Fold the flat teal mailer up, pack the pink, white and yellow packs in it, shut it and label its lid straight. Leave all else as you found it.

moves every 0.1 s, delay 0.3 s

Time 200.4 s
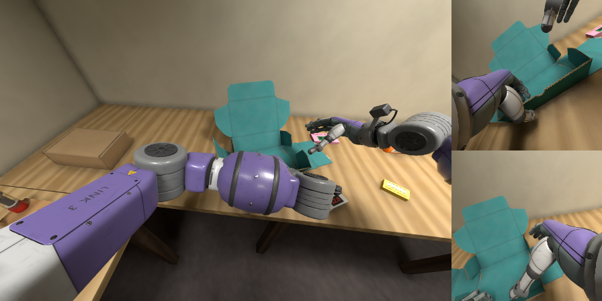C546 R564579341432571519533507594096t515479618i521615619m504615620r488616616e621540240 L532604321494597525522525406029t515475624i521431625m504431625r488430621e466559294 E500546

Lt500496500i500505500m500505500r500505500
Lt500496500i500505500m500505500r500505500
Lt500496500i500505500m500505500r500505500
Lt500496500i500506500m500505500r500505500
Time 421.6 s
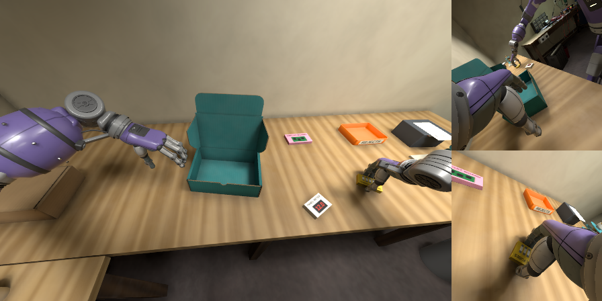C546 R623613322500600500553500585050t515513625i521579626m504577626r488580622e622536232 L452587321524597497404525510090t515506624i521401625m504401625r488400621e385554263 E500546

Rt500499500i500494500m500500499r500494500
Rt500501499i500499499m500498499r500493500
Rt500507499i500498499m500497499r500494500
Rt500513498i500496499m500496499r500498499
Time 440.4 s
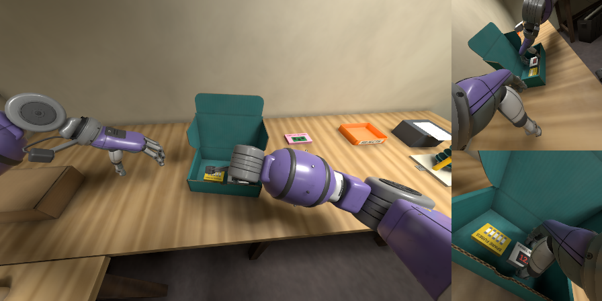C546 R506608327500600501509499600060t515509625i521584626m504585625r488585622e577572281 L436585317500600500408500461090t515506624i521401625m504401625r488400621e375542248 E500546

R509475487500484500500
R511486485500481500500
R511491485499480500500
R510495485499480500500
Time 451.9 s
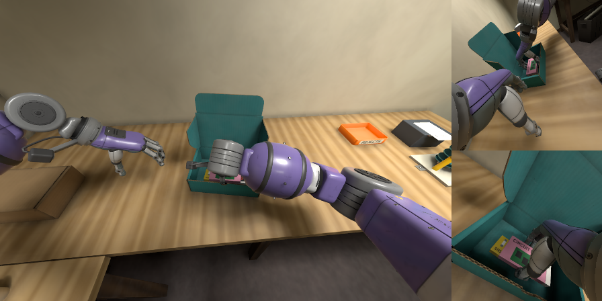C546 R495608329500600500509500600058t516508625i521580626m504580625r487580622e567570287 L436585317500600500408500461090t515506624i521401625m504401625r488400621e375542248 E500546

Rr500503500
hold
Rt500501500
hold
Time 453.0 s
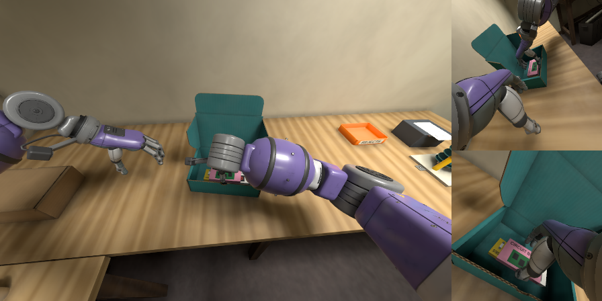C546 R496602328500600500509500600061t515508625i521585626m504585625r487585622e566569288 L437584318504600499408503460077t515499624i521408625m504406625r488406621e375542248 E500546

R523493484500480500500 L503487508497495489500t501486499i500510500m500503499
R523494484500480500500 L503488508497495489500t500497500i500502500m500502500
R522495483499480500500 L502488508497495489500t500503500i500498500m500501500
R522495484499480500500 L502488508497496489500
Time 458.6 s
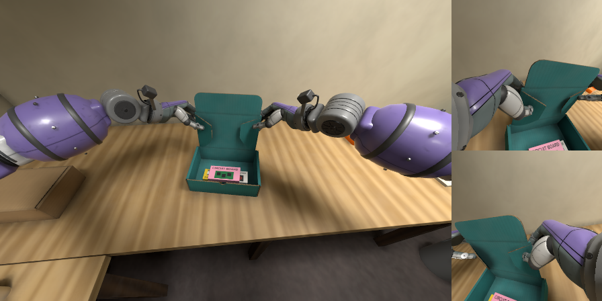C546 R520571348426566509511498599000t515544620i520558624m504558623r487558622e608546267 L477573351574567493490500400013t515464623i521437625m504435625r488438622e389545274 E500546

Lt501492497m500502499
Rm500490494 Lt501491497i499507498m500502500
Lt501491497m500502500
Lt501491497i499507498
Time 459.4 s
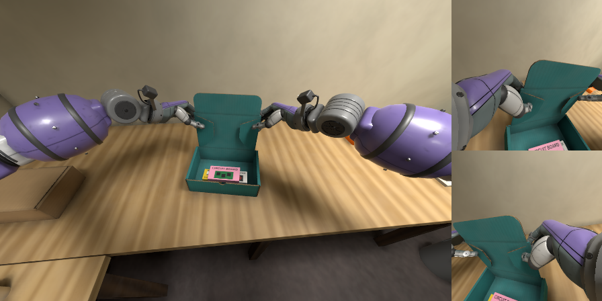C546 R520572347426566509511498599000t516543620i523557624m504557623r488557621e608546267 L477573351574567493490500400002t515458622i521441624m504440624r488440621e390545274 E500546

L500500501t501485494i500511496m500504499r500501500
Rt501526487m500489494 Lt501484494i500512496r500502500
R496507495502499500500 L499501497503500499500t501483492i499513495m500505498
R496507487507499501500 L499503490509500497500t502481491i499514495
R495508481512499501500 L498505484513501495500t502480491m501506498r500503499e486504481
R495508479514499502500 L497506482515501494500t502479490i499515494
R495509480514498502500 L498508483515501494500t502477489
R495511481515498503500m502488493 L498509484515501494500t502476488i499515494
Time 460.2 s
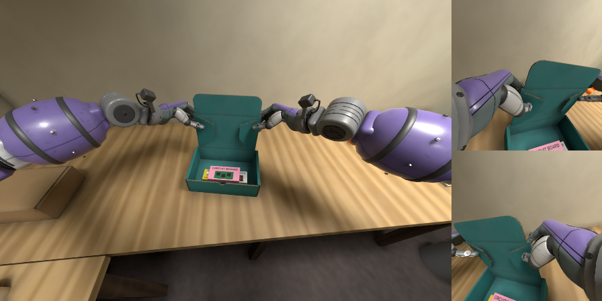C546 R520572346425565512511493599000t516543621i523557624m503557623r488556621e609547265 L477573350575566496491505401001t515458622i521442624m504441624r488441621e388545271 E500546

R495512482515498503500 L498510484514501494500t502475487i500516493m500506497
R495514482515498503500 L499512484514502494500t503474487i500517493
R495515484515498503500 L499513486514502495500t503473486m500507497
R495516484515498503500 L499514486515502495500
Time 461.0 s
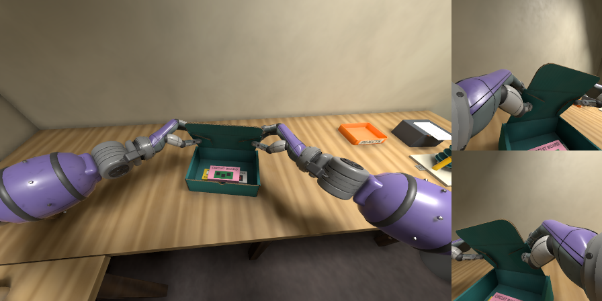C546 R518576331420548537508449585000t515542621i523556624m505557622r488557621e609570241 L475578336585548520491551414001t515458623i522443624m505442624r487441621e382560252 E500546

R498519492510498503500t501514494i498490495m500494497r500498499 L501516492509503495500t505468481r500505498
Rt500501500i500501500m500500501r500499500 L502510496t505466480m500509496
R499507501502499500500t501500499i500502500m500501500r500499500 L503505500t505464479
R501506501505498497500t501500499i501503500m500501500r501500500 Lt506463477
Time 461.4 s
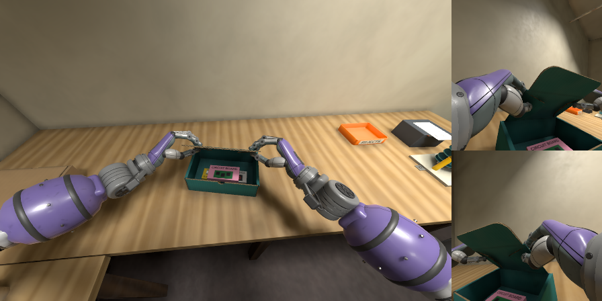C546 R518580326417538541507434575000t515541622i522555624m505556622r487558621e600584230 L475582332589538525493566425000t515458623i525444624m504442624r488440621e383564249 E500546

R502506499508496496500t501501499i500501500e490508495
R503505498509496496500t500501500i500501501m500501500r500500499 Lt507463477i491517491
R503504498509496495500t500493501i500506501m500507501r500506499 L502502500
R503504498509496495500t500490502i499507501m500509502r500507499
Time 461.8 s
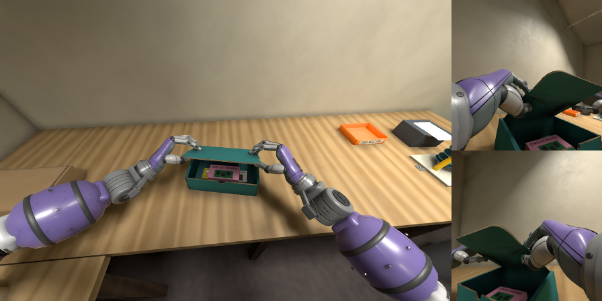C546 R518583325417535542505428569004t515538622i522557624m505558622r487559622e595589226 L475584331590535525493569428000t514459623i529446623m504442623r488440621e384566249 E500546

R505502498511496495500t500487502i499508500m499511502r500508500 Lt509464478m501510496r501507497
R508499498513495494500t501488501i498507499m499505501
R510497497514494493500t501489501m499504501r500504501
R511496497514494492500t500496500i500502500m500500501
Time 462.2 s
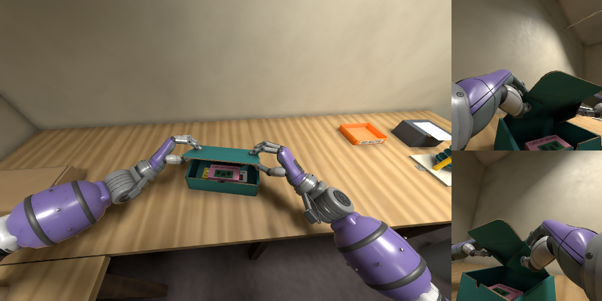C546 R518584324416535542495419559018t515532623i523565626m505565624r488565621e592591224 L475584331590535525493569428000t512458622i523445624m504441623r487439621e384566249 E500546

R516493497511495494500t500497500i500504501m500504500r500506500
R525489497t500493500i500509501m500509500r500511500
R524490498t500488500i500514500m500514500r500514500 Lt510464478r501506498
R514494499t500484500i500516500m500517500r500517500
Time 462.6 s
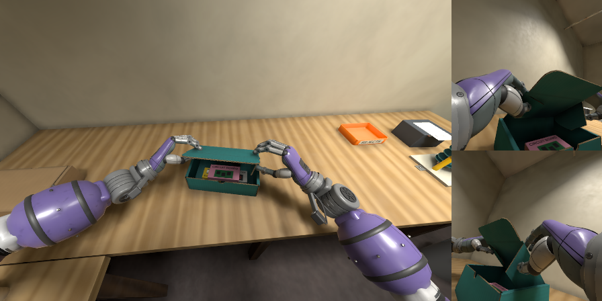C546 R522584322417535542483411542037t515519624i521572625m504572626r488571622e591592225 L475584331590535525493569428000t513458622i523444624m505441624r487439621e384566249 E500546

Rt500483500i500517500m500517500r500517500
Rt500482500i500515500m500517500r500514500
Rt500487499m500512500r500512500
Ri500506499 Lt511464478
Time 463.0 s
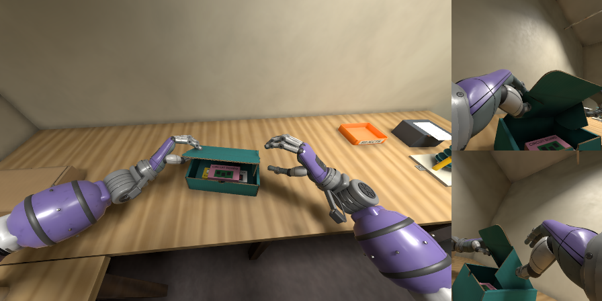C546 R530580321417536542480409537063t515508625i521586626m504586626r488587622e595589224 L475584331590535525493569428000t513458622i523444624m505441624r488439621e384566249 E500546

hold
R501497500496502498500
R502491500490505496500
R502487500485507494500
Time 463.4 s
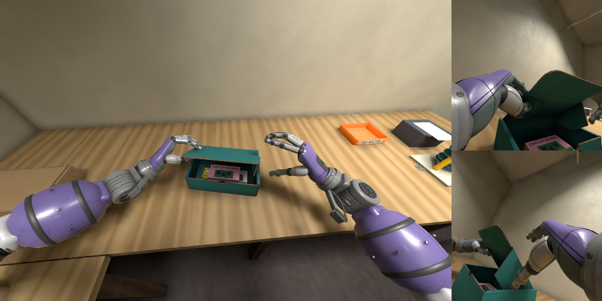C546 R530580321416536542480409537096t515490624i521602625m504604626r488604622e595589224 L475584331590535525493569428000t513458622i523444624m505441624r488439621e384566249 E500546

R499486500483508493500
R497487501483508493500
R495486501483507493500
R496489501486507494500 Lt512464477
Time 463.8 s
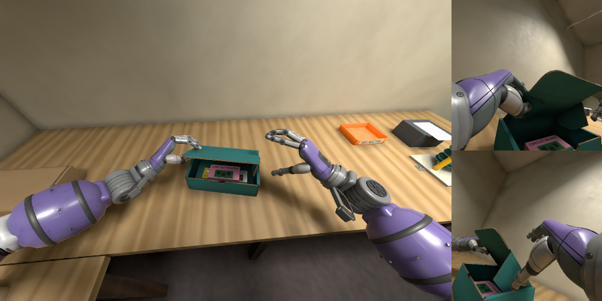C546 R531577321421545542478416549096t515489624i521604625m504604626r488604622e604580224 L475584331590535525493569428000t513458622i523444624m505441624r488439621e384566249 E500546

R498491501488506495500
R500493501491505496500
R500494502492504496500
R499494502491505496500
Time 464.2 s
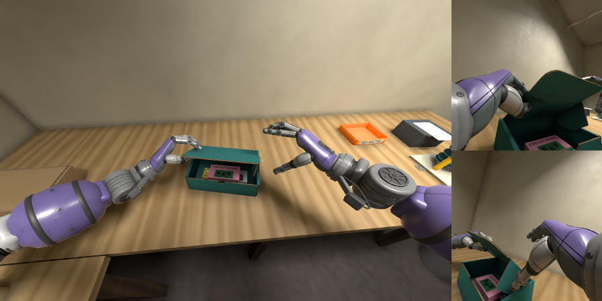C546 R529572321431562537478433571096t515489624i521604625m504604626r488605622e620549235 L475584331590535525493569428000t514458622i523444624m505441624r488439621e384566249 E500546

R498492502489505496500
R498491501488505495500
R497490501486506494500
R496489501484507494500
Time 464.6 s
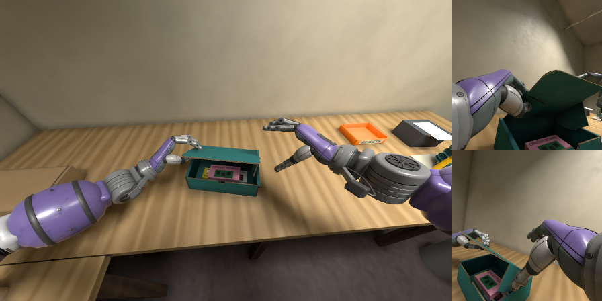C546 R529570322436569534479442579096t515489624i521604625m504604626r488605622e621540239 L475584331590535525493569428000t514458622i523444624m505441624r488439621e384566249 E500546

R494490502483507493500
R491491502482508493500
R485494504482508493500 Lt513464477
R479498505483508493500
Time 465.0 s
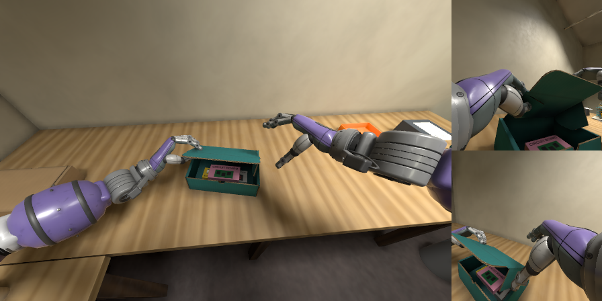C546 R528567322444579525483460590096t515489624i521604625m504604626r488605622e620535244 L475584331590535525493569428000t514458622i523444624m505441624r488439621e384566249 E500546

R475502506483508493500
R472504506483508493500
R471504507482508493500
R471504507483508493500
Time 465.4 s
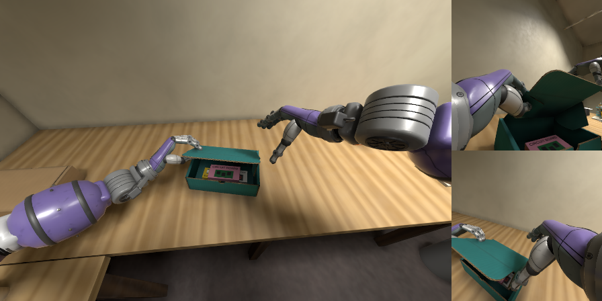C546 R523564323454588509491485598096t515489624i521604625m504604626r488605622e615535259 L475584331590535525493569428001t514458622i523444624m505441624r488439621e384566249 E500546

R471504507483508493500
R471504507483508493500
R472504507483508493500
R471505507483508492500
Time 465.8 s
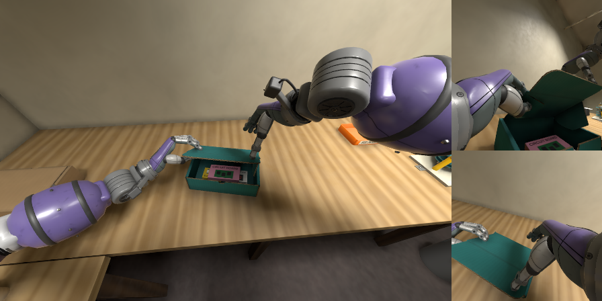C546 R511566325464593489503513599096t515489624i521604625m504604626r488605622e596533284 L475584331590535525493569428001t514458622i523444624m505441624r488439621e384566249 E500546

R471505507483508493500
R471505507484508493500
R473505507485507494500 Lt514463476m500511495r501507497
R477505506486506494500e460494512
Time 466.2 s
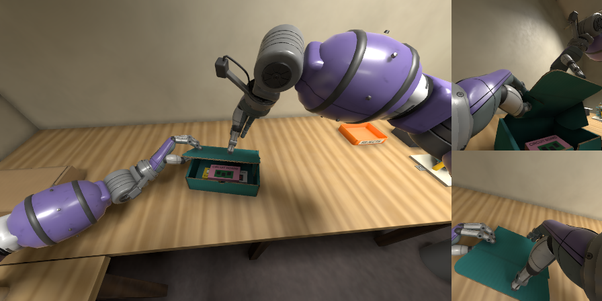C546 R500568327470591472515534593096t515489624i521604625m504604626r488605622e582531293 L475584331590535525493569428001t514458622i523444624m505441624r488439621e384566249 E500546

R484504504490505496500e472495507
hold
R499500501
hold
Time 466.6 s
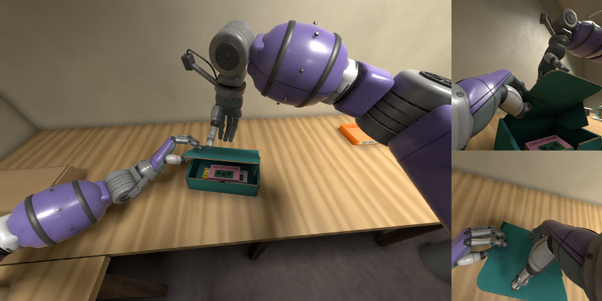C546 R490570329475585455528551581096t515489624i521604625m504604626r488605622e564529300 L475584331590535525493569428001t515458623i523444624m505441624r488439620e384566249 E500546

hold
R498504498
R496511495500501500500
R494516494500502500500 Lr500506498
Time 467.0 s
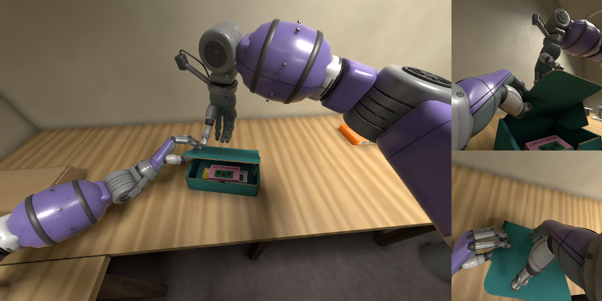C546 R488570329475584452531554579096t515489624i521604625m504604626r488605622e560528301 L475584331590535525493569428001t515458623i523444624m505441624r488439620e384566249 E500546

R494516494500502500500
R495513493504500498500
R496510491510498495500
R497509491514497493500
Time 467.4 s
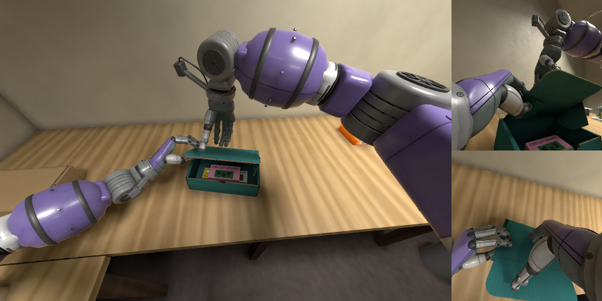C546 R486574328474584453532554578096t515489624i521604625m504604626r488605622e560530301 L475584331590535525493569428001t515458623i523444624m505441624r488439620e384566249 E500546

R497509493515497492500i500499500
R498510496516498492500t500506502i500497501m500499500
R498511497517498491500t500511503i500495502m500497500
R499510500517498491500t499502501i500501500m500500499e489494502 Li497516492
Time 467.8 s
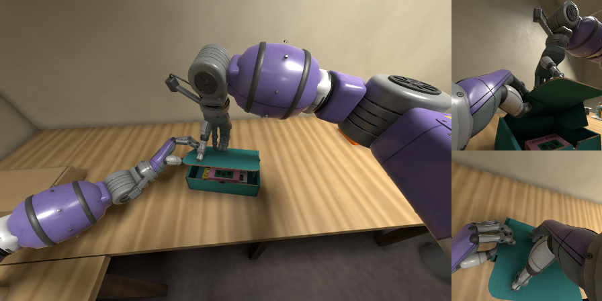C546 R485578325480590462533543584096t515489623i521604625m504604626r488605622e559531301 L475585331590535525493569428001t515459623i523445624m505441623r488438620e384566249 E500546

R500508503517499491500t499502501i500503499m500501500e487493502 Lt516461474
R501506506517500492500m500502500e487494501
R500505507517500492500t500505502 Li498515493
R501504510517500491500t500507502
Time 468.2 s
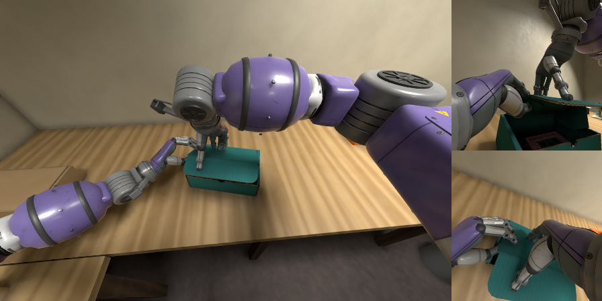C546 R484581325491598482534520592096t515488623i521600626m504603625r488605622e556529302 L475585331590535525492569428001t514460623i522446623m505441624r488437621e384566249 E500546

R501504512517500491500t501509503 Li500514494
R501502511514500493500t502511504 Li503513495
Rt502512504
Rt503511504 Li501516493
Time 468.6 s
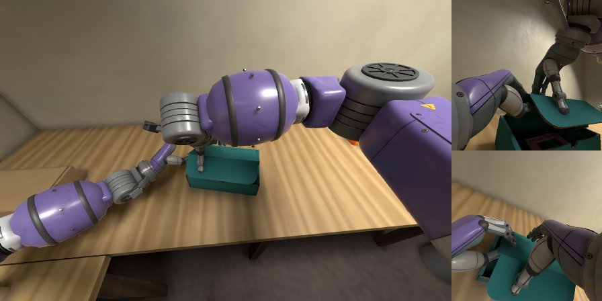C546 R485583328502600504534496594096t514484621i521604625m504604625r488605622e550527302 L475585331590535525493569428001t514459623i517445624m505442624r488438621e384566249 E500546

Rt503511503
Rt503510503 L500501499499500500500t514462475i499517492
Rt503508502
Rt503507502
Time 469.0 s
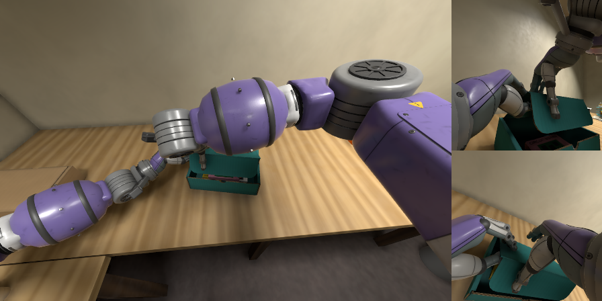C546 R485583331507599515534483593096t513489623i521604625m504604625r488605622e547527303 L475585331590535525493569428001t516459623i521444624m505441624r488439620e384566249 E500546

R500503501504501498500t503507502 L500504498500500500500i503515494
R500508501510502495500t503506502 L499510496504500499500
R499513499514502493500t504506502 L499515493507501499500
R499515496515502493500e478507500 L499518493508501498500i501517493
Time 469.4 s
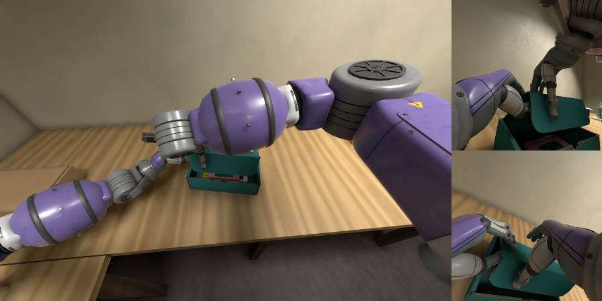C546 R485583331508598516534483593096t514491624i521604625m504604625r488605622e547527303 L475585331590535525493570429001t515459623i516444624m505441624r488439620e384566250 E500546

R499513496513502494500 L500516494507501498500
R500507499508502496500 L500511496
L500506498500500500500
hold
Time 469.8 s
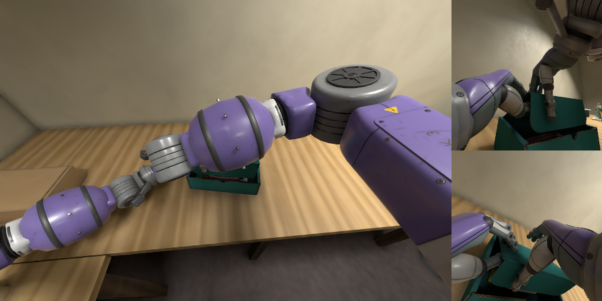C546 R485587330515594530533467588096t514489623i521604625m504604625r488605622e541529303 L475588330591530528494577436001t515459623i519444624m505441624r488438620e386569249 E500546

R500501503t505507502
R501498499
R502493490e498488500
R505488482499499501500e499478499
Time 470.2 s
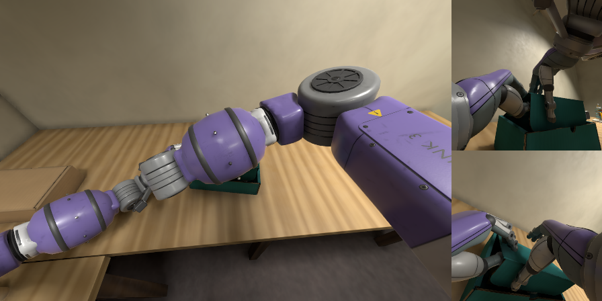C546 R485588329518592536533460586096t515490624i521604625m504604625r488605622e538529302 L475589329591528529495580440001t515459623i519444624m505441624r488437621e387571249 E500546

R507486479495497502500t502505501e507473499 L500505499
R510489480490495503500t498498500e517476499 Lt513462475
R510492484487493504500t496494499e526482499
R510495487485492504500 Lt509476488i501510496m500507497r500504499
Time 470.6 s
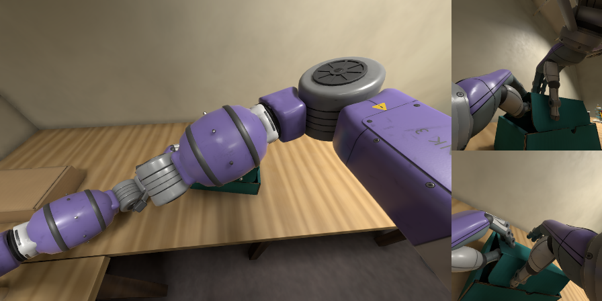C546 R486586325518592536532460586095t519494625i521604625m504604625r488605622e537525302 L475589329592528529495580440001t515459623i519444624m505441624r488438621e387571248 E500546

R510495489485491505500t498497499 Lt502496499i500502500m500501500r500501500
R510496489484491505500 Lt500501500i500499500m500499500r500499500
R510496489485491505500 Lt501501500i499498500m500499500r500499500
R509499490486492505500 Lt501499500i500500499
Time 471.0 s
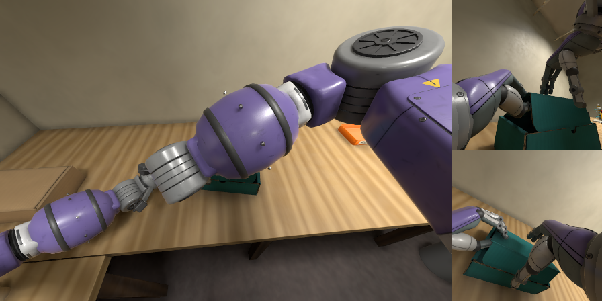C546 R489583318510597522526476594096t516491624i521604625m504604625r488605622e547518302 L475590329592528529495580440002t515459623i519444625m505441624r488437621e387571249 E500546

R507505492489494504500 Lt501499500i500500499
R504508494492496503500 L496502501t501505499i500495500m500495500r500495500
R502506497 L486501502t502514500i501488501m500488501r500488500
L475498503t502516500i502487501m499486501
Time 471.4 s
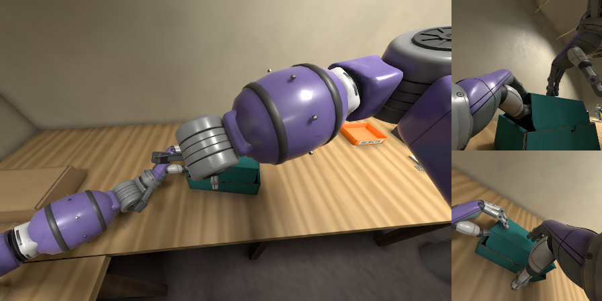C546 R493582313502600502515498599096t515490624i521604625m504604625r488605622e561518300 L475590329592528529495579439007t514462624i519441625m505438624r488435621e387571249 E500546

L468495504t501513500i502494500m499493500
R500504499 L466492504t500503500i501500500m499501500r499501500
R500511496502500500500 L467489504t499498501m500505500r499504501
R499517494503500499500m500499500e491507503 L468486503m500505500r500505501
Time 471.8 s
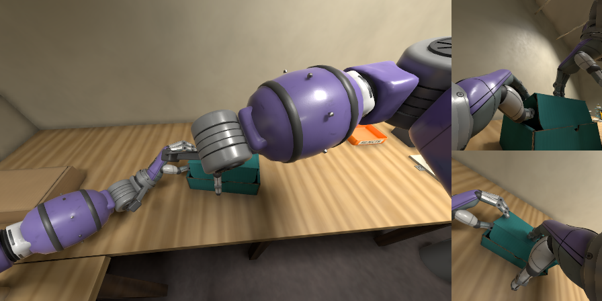C546 R494584311499600495511505599096t515490624i521604625m504605625r488605622e565520299 L470590329591529528494579439030t516474624i520430625m505427625r488425621e385568248 E500546

R499521493504500499500e492509504 L469483503m500503500r500505500
R499520494e493511503 L471481503t500499500
R500519496e497511502 L475482503
R500517497500500500500 L482487502
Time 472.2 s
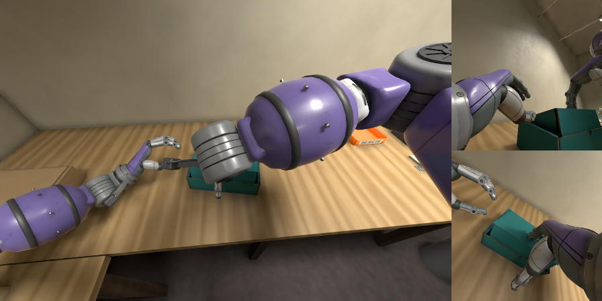C546 R494587310500600498511503599096t515490624i521604625m504605625r488605622e564521300 L456586331591529528494579439032t515477624i521430625m504429625r487427622e380561246 E500546

R500512498m500498501 L490494501
R500507499m500497501
hold
hold
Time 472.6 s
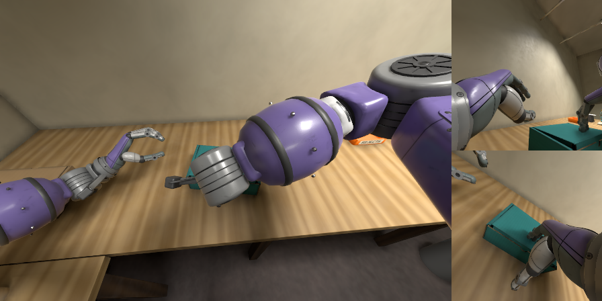C546 R494594308500600500511500599096t515490624i521604625m504606625r488605622e561525301 L446579332591529528494579438030t515476624i521430625m504431625r487430621e377554244 E500546

hold
hold
R500495500t500504501i500497501m500497500r500499500 L499496501500502504500t500502500i500498500m500498500r500498500
R500489500t500510501i500491501m500493500r500494500 L499491501500503508500t500508500i500493500m500492500r500492500
R500484501t500514501i500487501m500489500r500489500 L498486501500504512500t500513500i500487500m500487500r500487500
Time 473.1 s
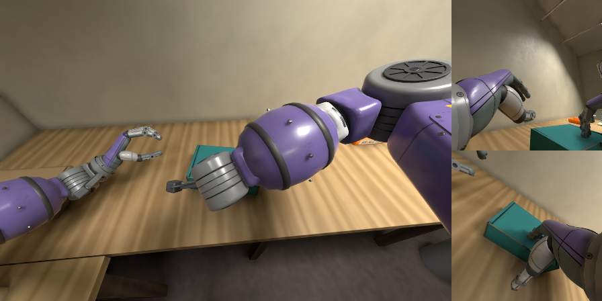C546 R494596307500600500511500599096t515490624i521604625m504605625r488605622e561526301 L445578332591529528494579439030t515476624i521430625m504431625r487430621e377554244 E500546

R500482500t500511500i500490500m500488500r500489500 L498486501499505514500t500516500i500484500m500484500r500485500
R500480500t500509500i500491500m500488500r500489500 L497484501499506516500t500513500i500488500m500488500r500488500
R500478500t500510500i500491500m500488500r500489500e502484498 L497483501499506516500
R500479500t500511500i500491500m500488500r500489500 L497484501500505515500
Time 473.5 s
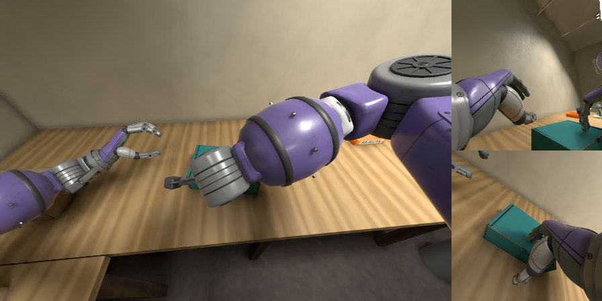C546 R494591308500600500511500599076t515502625i521592626m504595626r488596622e562523301 L444575332589540524482577439050t515486625i521420625m504420625r487420622e375548244 E500546

R499481500t500510500i500491500m500489500r500489500 L498487501500504513500
R500489500t500502500i500496500m500495500r500495500 L499492501500503508500
Rt500502500i500495500m500497500r500495500
Rt500501499i500496499
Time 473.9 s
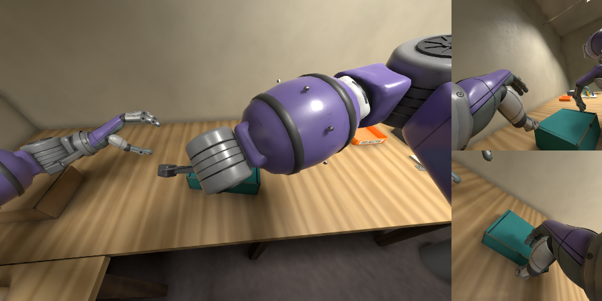C546 R494584308500600500511500599054t515512625i521582626m504581626r488583622e562519300 L443570332581556518464571440069t515496625i521411625m504411625r487411622e374542244 E500546

Rt501511498i500491498m500496499 L500500500500500500500
Rt500501500i500498500m500499500
Rt500499500i500502500
R498500501500500502500
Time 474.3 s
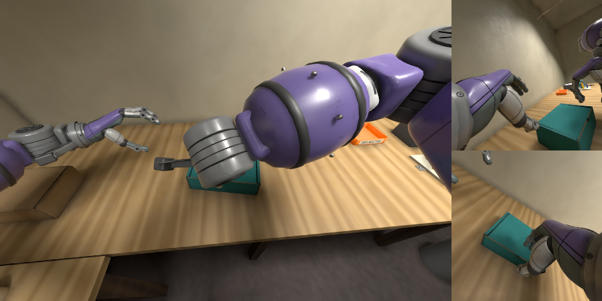C546 R494581307500600500511500599043t515517625i521575626m504575626r488576622e563517300 L443568332577562516457569441070t515496624i521411625m504411625r487411621e374540244 E500546

R494501502498500505500m500501500
R488501505497500510500
R482500509496500515500e515518499
R478497514495500521500e520525496
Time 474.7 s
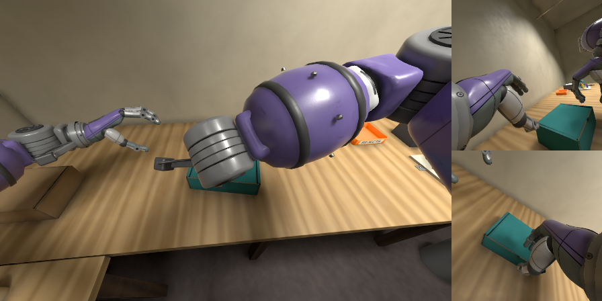C546 R493581308499600500511500599040t515519624i521574625m504574625r488575622e563517300 L443568332577562516457569441070t515496624i521411625m504411625r487411621e374540244 E500546

R478494520495501526500e525530493
R480489528497502529500e529533490
R486485537499503532500e533539486
R497481546502504534500e536541480
